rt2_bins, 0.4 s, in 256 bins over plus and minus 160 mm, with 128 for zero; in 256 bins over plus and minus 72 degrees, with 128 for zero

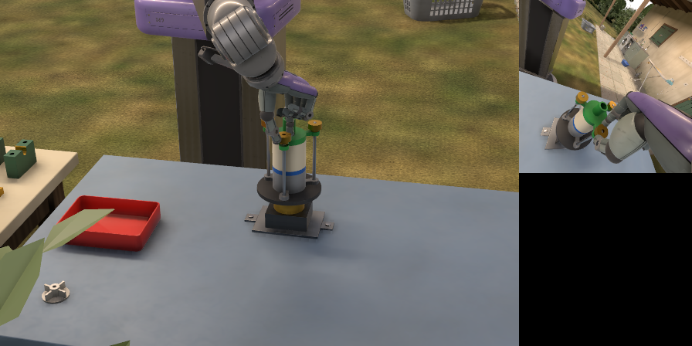R 606 410 1004, 0 1 -100, -93 38 1, 2, tips 17 32 122, 15 65 122, 7 32 71, -8 28 66, -17 31 56. Base. Camera 1735 777 1561, -83 -30 -47, -33 94 -2

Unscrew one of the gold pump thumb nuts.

0 128 128 127 128 127 120 255 128 116 133 126 140 131 128 128 127 128 128 128 128 128 128 128 128 128
